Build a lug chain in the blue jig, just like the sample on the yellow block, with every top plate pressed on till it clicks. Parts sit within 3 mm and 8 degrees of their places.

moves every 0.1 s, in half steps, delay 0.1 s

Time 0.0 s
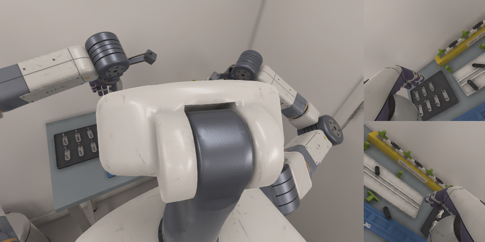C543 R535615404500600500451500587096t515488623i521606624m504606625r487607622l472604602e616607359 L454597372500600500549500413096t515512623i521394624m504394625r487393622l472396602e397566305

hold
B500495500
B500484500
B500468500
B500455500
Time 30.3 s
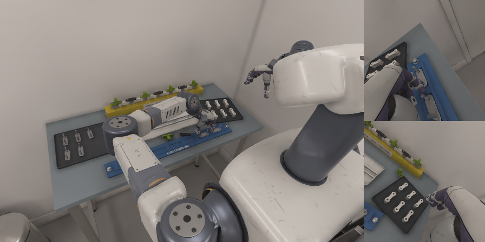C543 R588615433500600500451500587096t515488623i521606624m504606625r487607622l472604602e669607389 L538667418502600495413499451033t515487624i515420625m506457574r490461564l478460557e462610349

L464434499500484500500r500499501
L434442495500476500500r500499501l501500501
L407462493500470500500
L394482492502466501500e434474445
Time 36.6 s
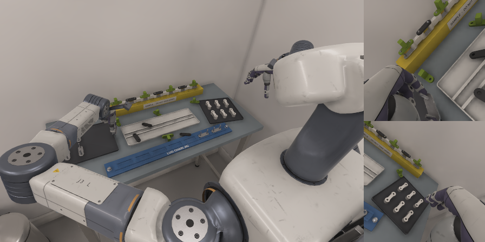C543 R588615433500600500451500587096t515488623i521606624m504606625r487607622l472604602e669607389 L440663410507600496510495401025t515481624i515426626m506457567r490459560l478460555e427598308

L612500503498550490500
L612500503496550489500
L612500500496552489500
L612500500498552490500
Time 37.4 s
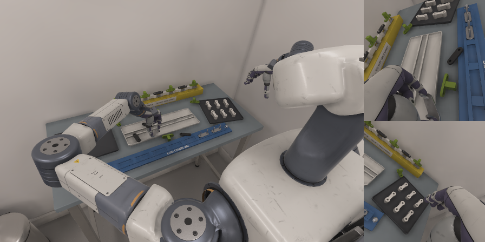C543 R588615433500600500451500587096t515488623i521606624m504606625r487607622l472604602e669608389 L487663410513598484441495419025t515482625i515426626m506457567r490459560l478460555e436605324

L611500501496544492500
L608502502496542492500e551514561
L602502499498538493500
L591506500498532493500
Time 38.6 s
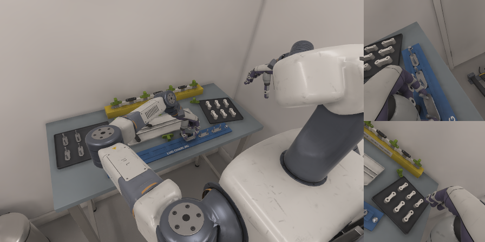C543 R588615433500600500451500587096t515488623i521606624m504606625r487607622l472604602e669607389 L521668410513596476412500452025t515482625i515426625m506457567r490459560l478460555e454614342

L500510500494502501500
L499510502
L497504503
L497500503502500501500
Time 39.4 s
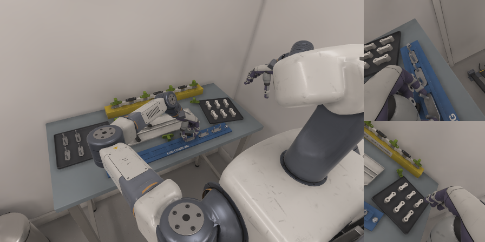C543 R588615433500600500451500587096t515488623i521606624m504606625r487607622l472604602e669607389 L521671410509597479412498453025t515482625i515426625m506457567r490459560l478460555e453614342

L505502491523500514500
L505504491521500512500
L504502493518500510500
L501502496512500505500
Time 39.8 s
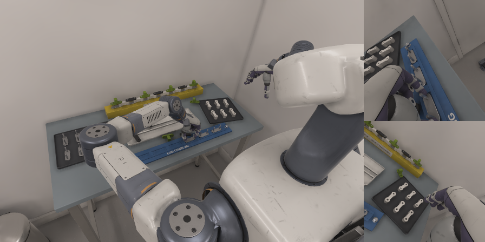C543 R588615433500600500451500587096t515488623i521606624m504606625r487607622l472604602e669607389 L522671409501600494412497452025t515482625i515426625m506457567r490459560l478460555e450610340

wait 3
Lt500497500i501503500
Lt500501500i500501500
Lt500502500i500498500
Lt500504500i500496500
Lt500505500i500494500m500500502r500500501l500500501
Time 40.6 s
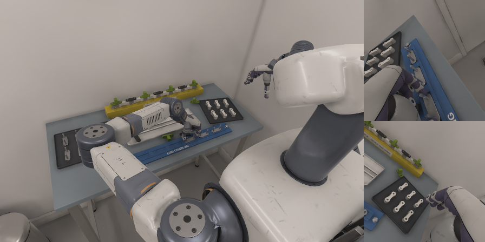C543 R588615433500600500451500587096t515488623i521606624m504606625r487607622l472604602e669607389 L522671409500600496412498452028t515484625i515425626m506457567r490459560l478460555e449610339

Lt500503500m500500504r500501503l500500502
Lm500500505r500501504
Lm500500504r500501504l500500502
L500492500m500500503r500500502
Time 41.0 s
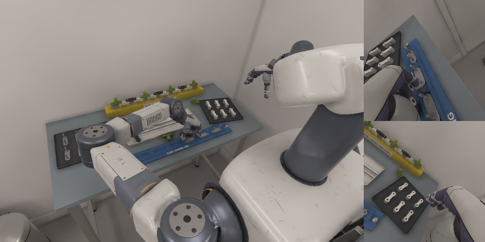C543 R588615433500600500451500587096t515488623i521606624m504606625r487607622l472604602e669607389 L522671409500600496412498452034t515487625i515419626m506457572r490460563l478460556e449610339

L500476500r500500502l500500502
L496458499500498500500
L488440498500492500500e485460493
L467438493500484500500l501501501
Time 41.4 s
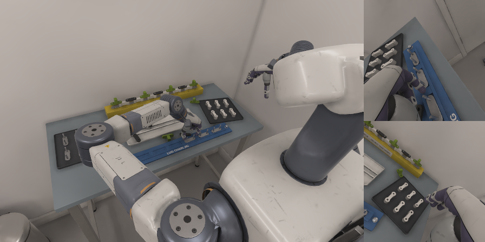C543 R588615433500600500451500587096t515488623i521606624m504606625r487607622l472604602e669607389 L521665409500600496413498451034t515487625i515419626m506457574r490460566l478460558e447606338

L435442487500474500500l501501501
L410460480500468500500
L396480478500466500500e446474431
Re500498500 L391494477500464503500
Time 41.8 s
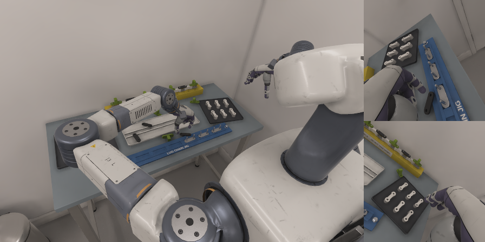C543 R588615433500600500451500587096t515488623i521606624m504606625r487607622l472604602e669608389 L507655406501600496424498436034t515487625i515419626m506457574r490460566l479461559e437599327

L391500477500462503500
L393500475500460500500
L388502474500456500500
L390500476502456501500
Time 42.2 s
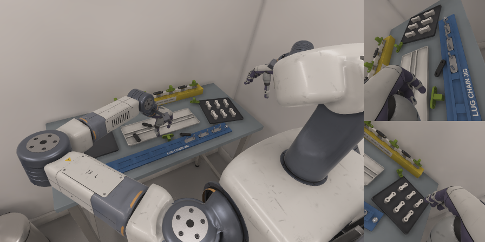C543 R588615433500600500451500587096t515488623i521606624m504606625r487607622l472604602e669607389 L485655401501600497444498417034t515487625i515419626m506457574r490460566l479461559e429597311

L389500477500456503500
L391500477500458503500
L391500477502456501500e483494436
L393502475502456501500e488490443
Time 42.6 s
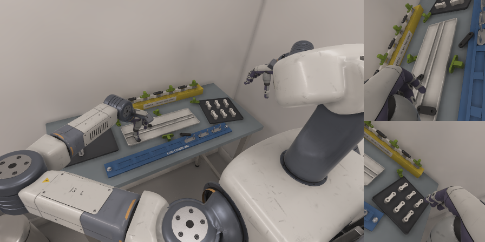C543 R588615433500600500451500587096t515488623i521606624m504606625r487607622l472604602e669607389 L462655397501600498473498404034t515487625i515419626m506457574r490460566l479461559e424596297

L390502476500456500500
L390500476499458502500
L391500477500460503500
L390500476500460503500
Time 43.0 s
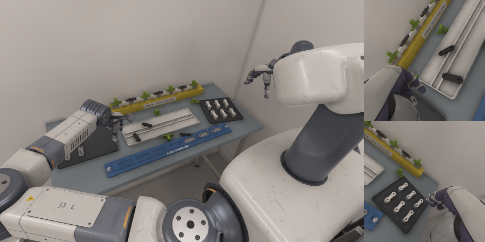C543 R588615433500600500451500587096t515488623i521606624m504606625r487607622l472604602e669607389 L440655392501600499503499400034t515487625i515419626m506457574r490460566l479461559e423596287

L390500476502460501500
L394504477502464501500e498498475
L399510478502468501500e497498482
L416518482500472500500e499500492
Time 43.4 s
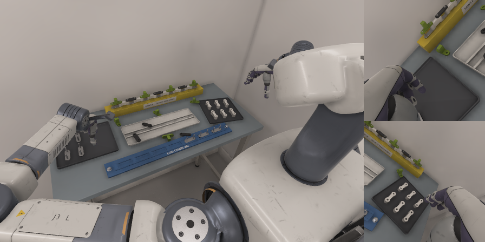C543 R588615433500600500451500587096t515488623i521606624m504606625r487607622l472604602e669607389 L418656387501600500529500404034t515487625i515419626m506457574r490460566l479461559e422596281

L435530485499478502500
L461536491499486502500
L481536497500492503500
L494526501502496501500
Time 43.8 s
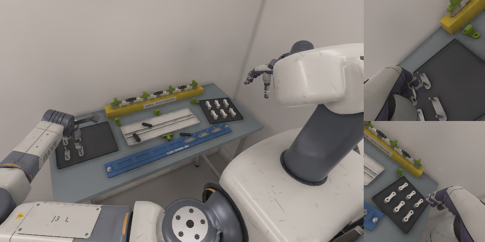C543 R588615433500600500451500587096t515488623i521606624m504606625r487607622l472604602e669607389 L406662384501600499543499410034t515487625i515419626m506457574r490460566l479461559e422598281

L500514500
hold
hold
L498510506
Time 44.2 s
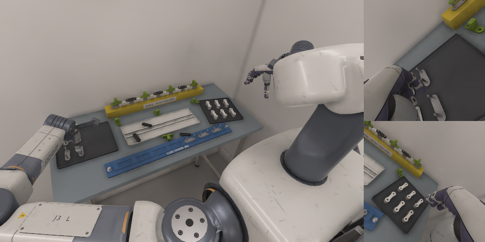C543 R588615433500600500451500587096t515488623i521606624m504606625r487607622l472604602e669607389 L405664384500600500544500410034t515487625i515419626m506457574r490460566l479461559e422598281

L495520512
L495528509
L499530504
L500526500
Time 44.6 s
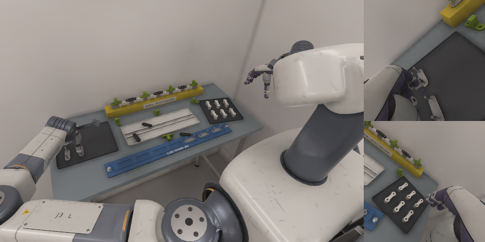C543 R588615433500600500451500587096t515488623i521606624m504606625r487607622l472604602e669607389 L405669386500600500543500410034t515487625i515419626m506457574r490460566l479461559e422600284

L500520500
L500512500
hold
hold
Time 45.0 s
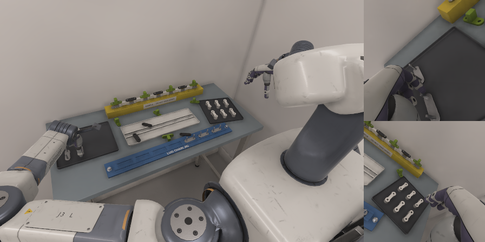C543 R588615433500600500451500587096t515488623i521606624m504606625r487607622l472604602e669607389 L405672386500600500543500410034t515487625i515419626m506457574r490460566l479461559e423601284

hold
Lt500495500i500505500
hold
Lt500495500i500505500
Lt500495500i500506500
Li500506500
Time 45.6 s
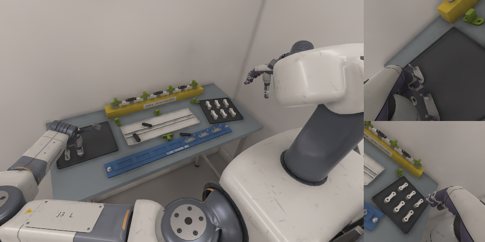C543 R588615433500600500451500587096t515488623i521606624m504606625r487607622l472604602e669607389 L405672386500600500543500410026t515482625i515425626m506457574r490460566l479461559e422601284

Lt499499499i500502499
Lt500495499i501505499m500500499r500500498l500500499
Lm500500497r500500497l500500497
Lt501494499i501506499
Lm500500497r500500497
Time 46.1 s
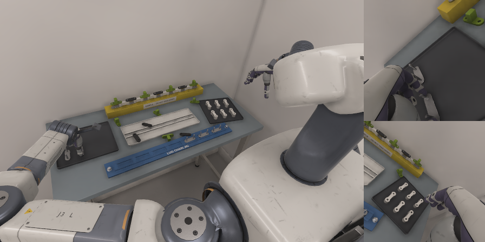C543 R588615433500600500451500587096t515488623i521606624m504606625r487607622l472604602e669607389 L405672386500600500543500410026t515482624i515426625m506457572r490460564l479461558e422601284

L500500500m500500497l500499498
Lm500500497r500499498
hold
L500498500
L507486501m500499499r500499498l501500499
L516474503
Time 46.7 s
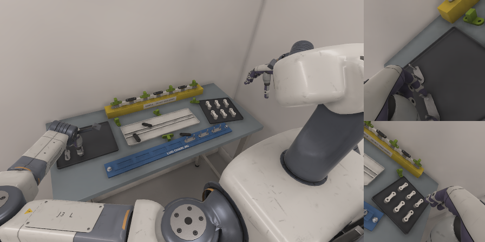C543 R588615433500600500451500587096t515488623i521606624m504606625r487607622l472604602e669607389 L405672386500600500543500410025t515482624i515426625m506457568r490459561l478460555e422601284

L535472505498508499500
L558478509498518496500
L582484514498530493500e499490510
L601490517498540493500e500488516
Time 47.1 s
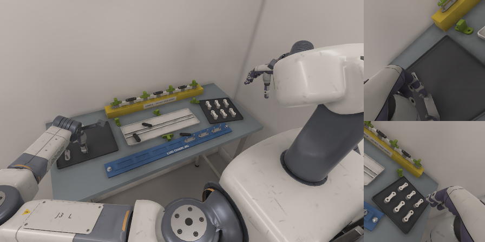C543 R588615433500600500451500587096t515488623i521606624m504606625r487607622l472604602e669607389 L414667387502600499536499407026t515482624i515426625m506456567r490459560l479460554e422599284

L611494517496548492500
L615498518496552489500
L615498518496554489500
L617498519496558489500
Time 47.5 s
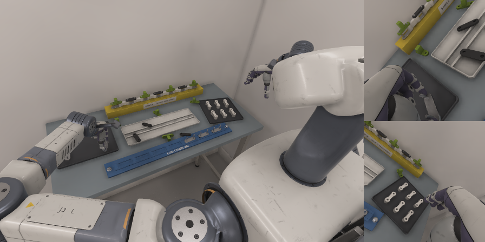C543 R588615433500600500451500587096t515488623i521606624m504606625r487607622l472604602e669608389 L436666391507600495503495400026t515482624i515426625m506456567r490459560l479460554e423599290

L617498519496560489500
L617498519496558486500e514514561
L617498519496558486500e519514571
L618496521497558487500
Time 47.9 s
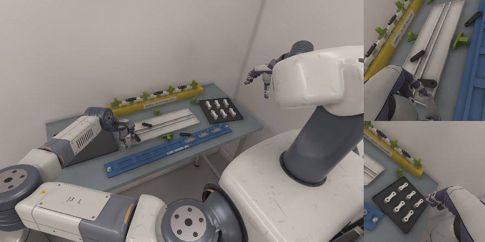C543 R588615433500600500451500587096t515488623i521606624m504606625r487607622l472604602e669607389 L460665394512599489462494408026t515482624i515426625m506456567r490459560l479460554e426602302

L617498519496558489500
L614498520496554489500
L614500520498550490500e541520582
L608500517498544490500e544516576
